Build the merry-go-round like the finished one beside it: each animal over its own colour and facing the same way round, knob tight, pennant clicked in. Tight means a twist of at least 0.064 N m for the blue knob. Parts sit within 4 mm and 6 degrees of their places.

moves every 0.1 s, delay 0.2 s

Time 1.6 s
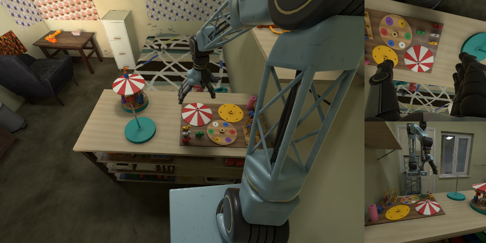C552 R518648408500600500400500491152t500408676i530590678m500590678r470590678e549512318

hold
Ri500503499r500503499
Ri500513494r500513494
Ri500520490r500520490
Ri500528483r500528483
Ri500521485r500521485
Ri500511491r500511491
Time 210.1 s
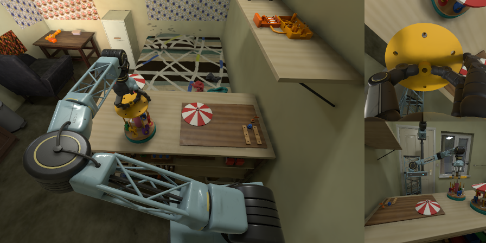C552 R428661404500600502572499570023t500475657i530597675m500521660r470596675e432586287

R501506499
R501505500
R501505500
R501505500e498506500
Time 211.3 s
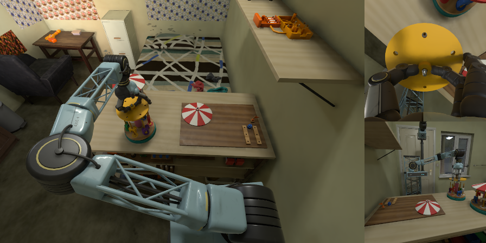C552 R428667404500600502572499570023t500475657i530597675m500521660r470596675e431590287

R501505500
R500505500
R500505500
R500505500
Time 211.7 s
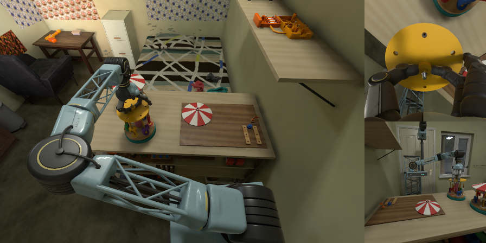C552 R428670404500600502572499570023t500475657i530597675m500521660r470596675e431591287

R500504500e498506500
R500504500
R500505500
R500505500
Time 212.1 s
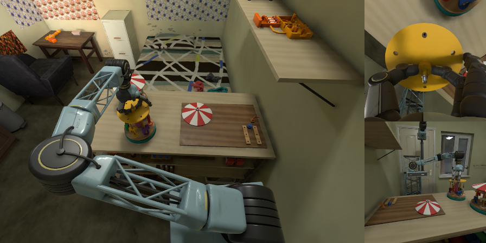C552 R428672404500600502572498570023t500475657i530597675m500521660r470596675e430593287

R500505500
R500505500
R500505500
R500505500
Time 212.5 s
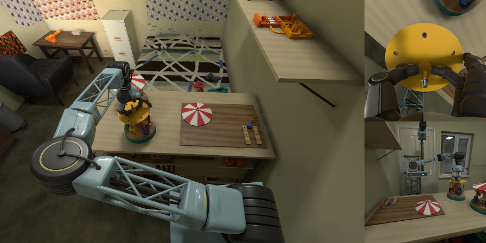C552 R428674404500600502572499570023t500475657i530597675m500521660r470596675e430594288

R500505500
R500505500
R500505500
R500505500
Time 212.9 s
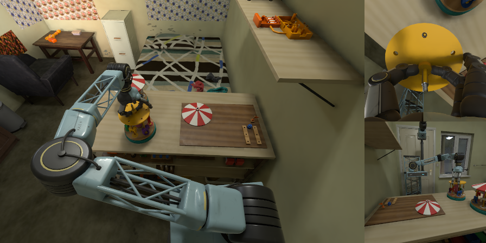C552 R428677404500600502572499570023t500475657i530597675m500521660r470596675e430594288

hold
R500501500t500513494m500478488
Rt500504498i500499500m500493497r500499500
Rt500499500i500501500m500499500r500499500
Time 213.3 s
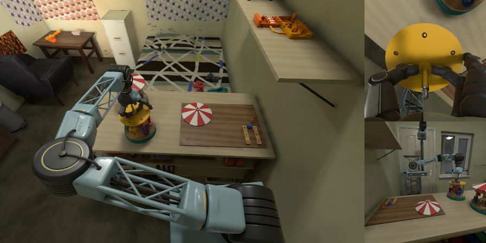C552 R428678404500600502572499570023t500475657i530597675m500521660r470596675e430595288

Ri500501500m500501500r500500501
R501500500500499500500t500499500i500499500r500500501
Ri500499500r500499500
Rt500497500m500502500r500500499
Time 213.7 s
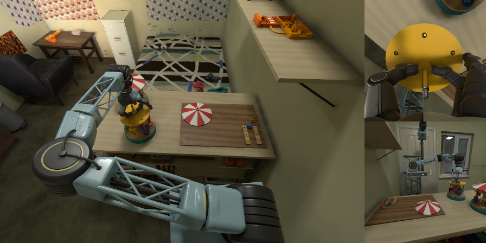C552 R428678404500600502572498570026t500473657i530598675m500523660r470597675e430595288

Rt500493501i500510495m500508500r500506497
Rt500492501i500519489m500509500r500516492
Rt500493501i500520488m500509500r500521487
Rt500495501i500515489m500503500r500516489
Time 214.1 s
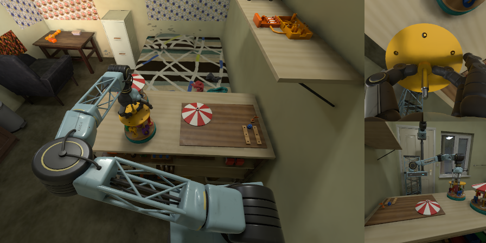C552 R428678404500600502571498570037t500468657i530606671m500529660r470604672e430595288

Rt500494501i500512491m500499500r500514489
Rt500501500
R500497500t500503500m500498500
R501489499e500499499
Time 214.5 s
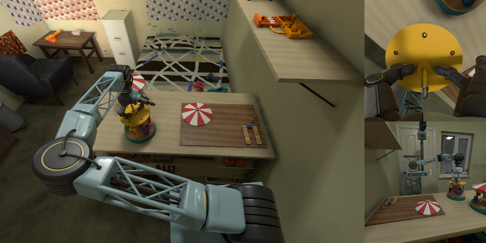C552 R428678404500600502571499570044t500464658i530623658m500531660r470624658e430595288

R509484498i500499501m500495499r500499500
R521487496i500500499m500500501r500500499
R537492496m500501500r500501499e503489498
R551498497t500501500i500501499e503491502
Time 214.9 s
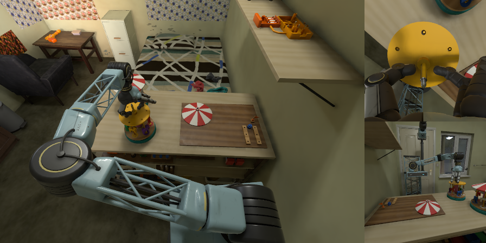C552 R432673403500600502571498570037t500467658i530624658m500528660r470623658e430592287

R560503497e504491506
R563505497r500499501e504493510
R564505499e505495515
R564506504e507496524
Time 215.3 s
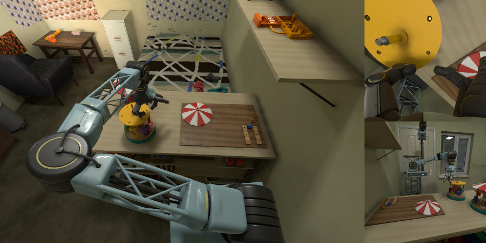C552 R456674402500600502571499570039t500467658i530625656m500530660r470625656e432588289

R564507510e509497531
R563507517e511500539
R560507523500500498500e514502545
R557507529e517503548
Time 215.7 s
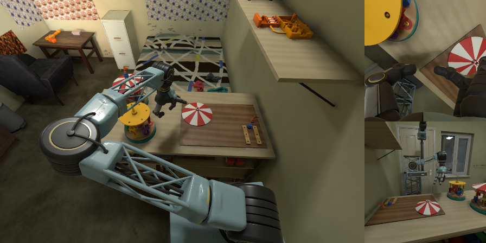C552 R483676406500600502571499570039t500468658i530625657m500530660r470625657e436586302

R553507534e521506552
R551507539500500499500e524508553
R548509542e527511554
R546515542e528515552
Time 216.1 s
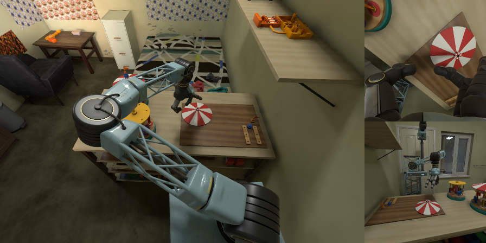C552 R506680420501600501571499571039t500468658i530625657m500530660r470625657e444588324

R540522537e527518546
R532530530e522521537
R522533521e516521527
R512531512e508519516
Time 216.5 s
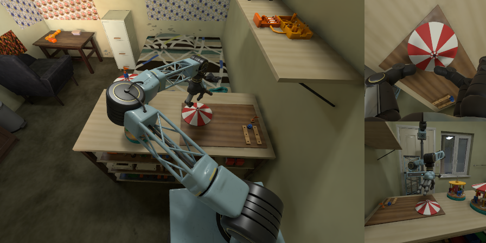C552 R523689436501600500571499571039t500468658i530625657m500530660r470625657e456595344

R504525505
R500516501
R500508500
R500504500
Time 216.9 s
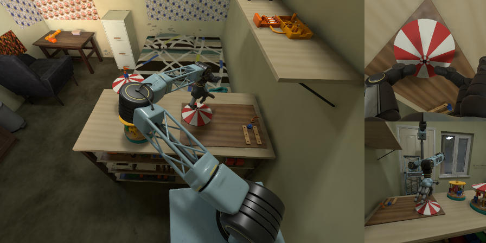C552 R527700439501600501571499571039t500468658i530625657m500530660r470625657e459602349

hold
hold
hold
R501507500
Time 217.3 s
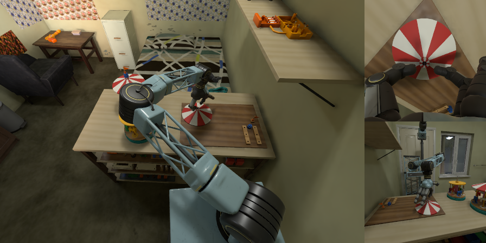C552 R526701439501600501571498570039t500468658i530625657m500530660r470625657e458602349

R501515500e500511503
R501520500
R500519499
R500514500
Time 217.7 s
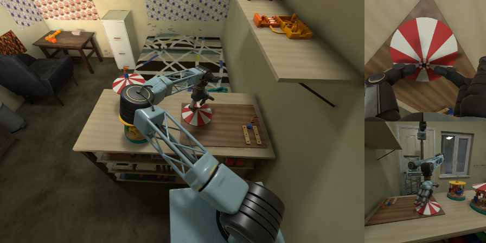C552 R527706439501600501571498570039t500468658i530625657m500530660r470625657e458606350

R500508500t500502500m500499500
R500504500500499500500t500505500m500495500
hold
Rm500495500
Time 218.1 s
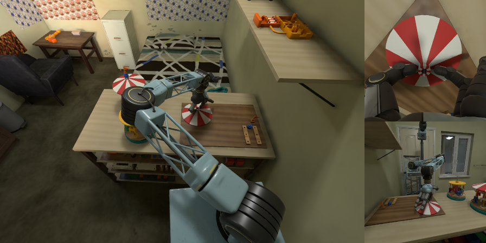C552 R527710439501600501571498571036t500469657i530625657m500529660r470625657e459607351

Rt500503500m500495500
Rt500503500
Rt500503500m500495500
Rt500504500m500495500
Rt500504500m500495500
Rt500504500m500495500
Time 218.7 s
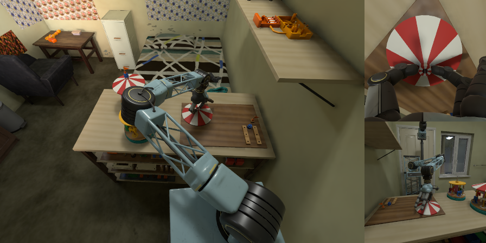C552 R527710440501600501570498571027t500473658i530625657m500523660r470625657e459607351

Rt500504500m500499500
Rt500502498i500499501m500494497r500499501
Rt500509495i500494505m500482491r500494505
Rt500516492i500493506m500472484r500493506
R500500499t500517491i500492506m500471482r500492506
R499492499t500518491i500492506m500471483r500492506e498497497
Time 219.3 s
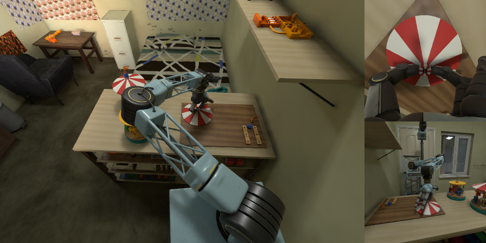C552 R527710440501600501570498571022t500475656i530620660m500521659r470620661e459607351

R497480498i500492506r500492506e496493494
R488465495i500492505r500492505e492483487
R477454492i500492505r500492505e488474479
R466452488i500492505r500492505e483473471
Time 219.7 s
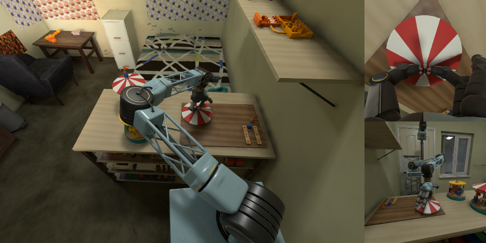C552 R525702438501600501570498571021t500476657i530611667m500520659r470611668e457603348

R459454485i500492505r500492505e481474466
R454457484i500492505r500492505e481477464
R452458483i500492504r500493503e482479463
R451459483e484481464
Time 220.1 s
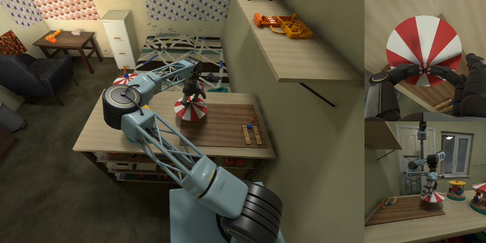C552 R508683432501600502570498571021t500476657i530601673m500520659r470601674e449592334

R452460483e486482464
R451461483i500498501r500498501e488483465
R451461483e490484467
R452460483e492484468
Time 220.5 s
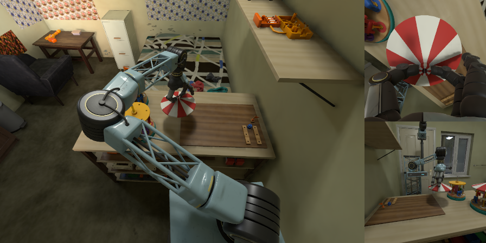C552 R487666425502600502570497571021t500476657i530596676m500520659r470596675e442585318

R452461483e494485470
R451462482e495486471
R450463482e496488473
R450464482e497489475
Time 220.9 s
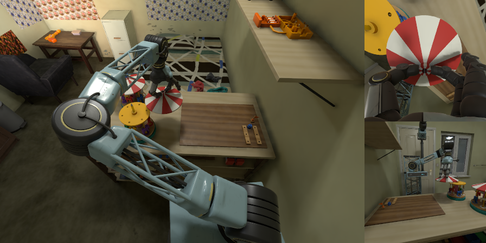C552 R466650417502600502570497571021t500476657i530595676m500520659r470595676e439579303

R449467482e497491477
R448473481e497494479
R450482482e496498482
R457495485e495503486
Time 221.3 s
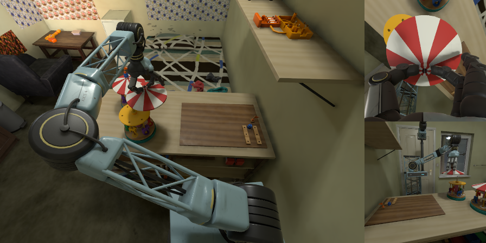C552 R444636409502600502570497571021t500476657i530595676m500520659r470595676e438575293

R466508488e494508489
R479520492e494511493
R489523496e495511496
R497518499
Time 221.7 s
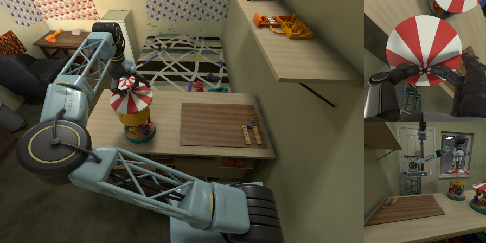C552 R430639404502600502570497571021t500476657i530595676m500520659r470595676e435579288

R500510500
R501504500
R501502500
R500501500
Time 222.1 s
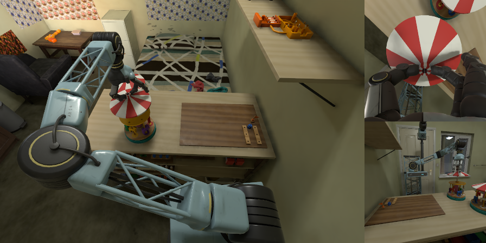C552 R429644403502600502570498571021t500476657i530595676m500520659r470595676e434581287

hold
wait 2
R501500500
R501502500500500501500
R500504500
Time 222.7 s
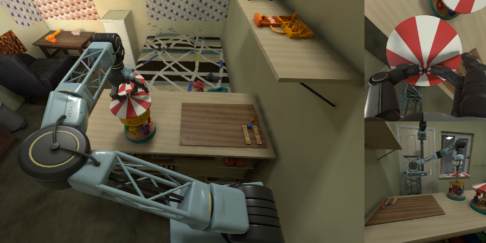C552 R428645403502600502570498571021t500476657i530595676m500520659r470595676e434581287

R500504500
R500504500
R500505500
R500505500501501501500
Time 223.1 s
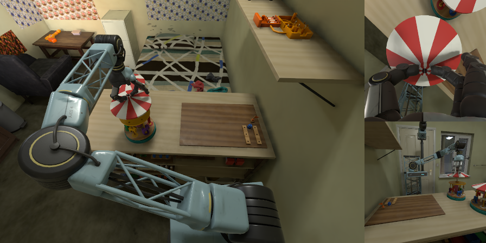C552 R428647403501600501570498571021t500476657i530595676m500520659r470595676e434581287

R500504500
R501503500500500500500
R501504500e498505501
R501504500e498505500
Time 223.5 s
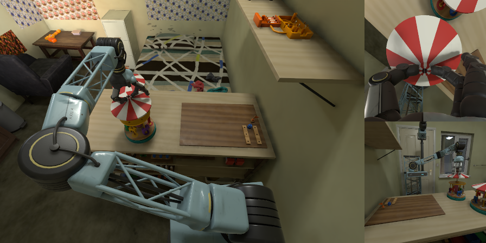C552 R428649404500600502571498570021t500476657i530595676m500520659r470595676e433582287

R500504499e498504500
R500503500
R500504500
R501504500
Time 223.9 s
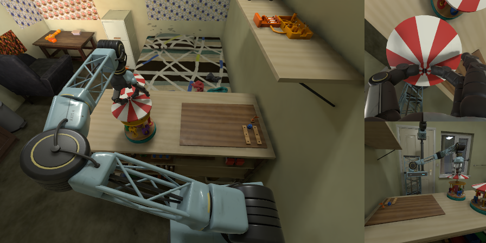C552 R428652403500600502571498571021t500476657i530595676m500520659r470595676e433584287

R501504500
R501503500
R500502500
hold
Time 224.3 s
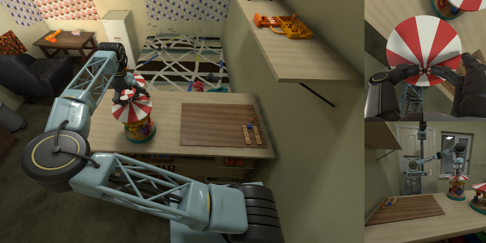C552 R428654404500600502571499571021t500476657i530595676m500520659r470595676e432585287

hold
hold
R501509500
R501519500e496512499
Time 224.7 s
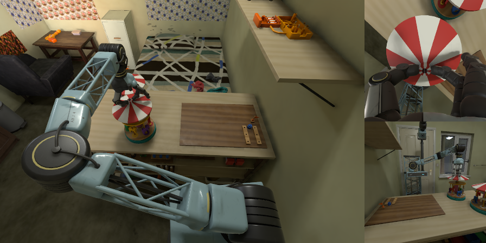C552 R428655404500600502571499571021t500476657i530595676m500520659r470595676e432585287

R500523500
R500520500
R501513500
R501508500t500514494m500478488
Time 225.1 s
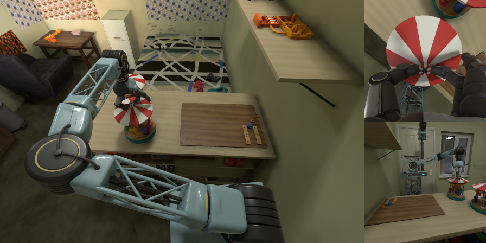C552 R428663404500600502571499571021t500476657i530595676m500520659r470595676e431590287

Rt500505498m500492497
R501500499501499500500t500499500m500499500
Rm500500499
Rt500499499m500500499
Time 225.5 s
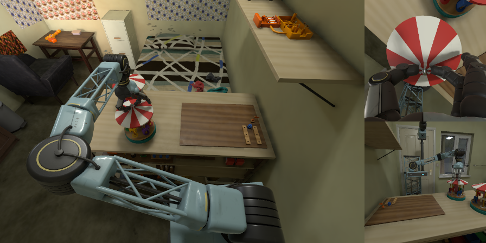C552 R428666404500600502570498571023t500474658i530595676m500521661r470595676e431591287

Rm500500499
Rt500498499m500502499
Rt500494500i500510495m500507499r500510495
Rt500494501i500517491m500507500r500519490
Rt500497501i500519489m500504501r500519489
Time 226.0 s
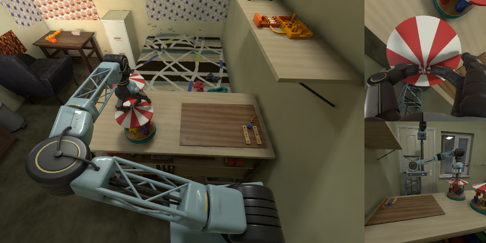C552 R428666404500600503570498571029t500471657i530597676m500524659r470597675e431590286

R500498500t500500501i500515490r500515490
R501490500i500511491r500511491
R504481500i500509492m500501500r500510492e502494501
R514479500t500499500i500507494m500502500r500505496
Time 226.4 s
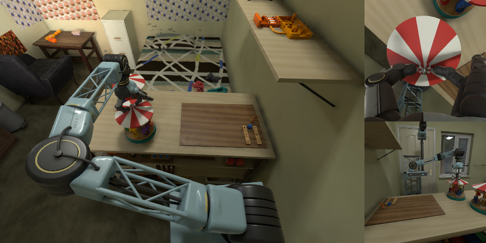C552 R428664404500600503570498571036t500469658i530617663m500528660r470618663e431589286

R526484501499499500500r500503497
R541493502499498499500r500502498e505488505
R554502502499497499500e504493507
R560510501499495499500r500504496e504496511
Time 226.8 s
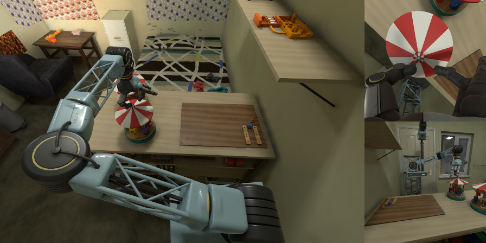C552 R439658404501600502569498572039t500468658i530624657m500530660r470622660e432585287

R561515502499494498500e504497514
R561517502499492497500e504499517
R560518502499491497500r500504496e505499519
R560518501499491497500e506501522
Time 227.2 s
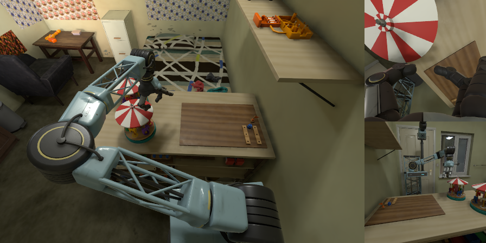C552 R464663405502600501562498578039t500468658i530624657m500530660r470622660e434583293

R561517501499492497500e506502524
R561517501499492496500e507502525
R560517501499491496500e509502528
R560517502499491497500e510503529
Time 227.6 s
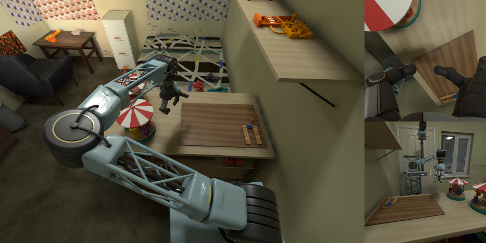C552 R490671406505600500551498586039t500468658i530624657m500530660r470622660e437583303

R560517502499492497500e512503532
R560518501499492497500e514503533
R560517501499491497500e514505533
R560517501500491496500e516505533
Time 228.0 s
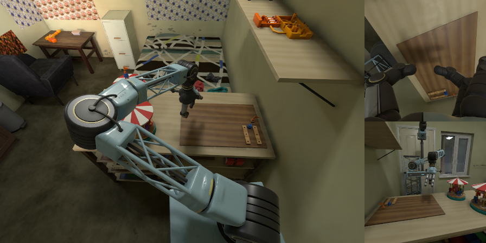C552 R516678406509600499539498592039t500468658i530624657m500530660r470622660e443583317

R561517501500492496500e518504534
R560517501500492497500e521506537
R560517502500491497500e523507537
R560518502500491497500e525507537
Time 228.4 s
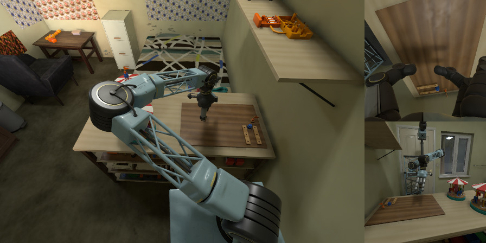C552 R542686407513599499527497596039t500468658i530624657m500530660r470622660e451585333

R560517501500491497500e528508537
R560517501500492497500e530508537
R560517501501492497500e532508536
R560517501501493497500e536509536
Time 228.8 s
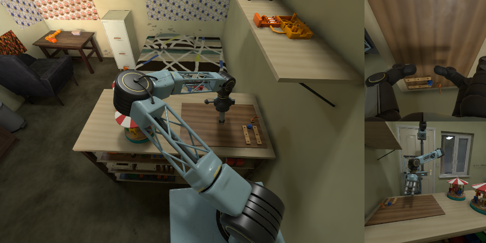C552 R568693408516599501514497599039t500468658i530624657m500530660r470622660e464588350

R560517501500495498500e539511536
R560516502500497498500e542511535
R558517501e543512533
R553516500501499499500e542513529
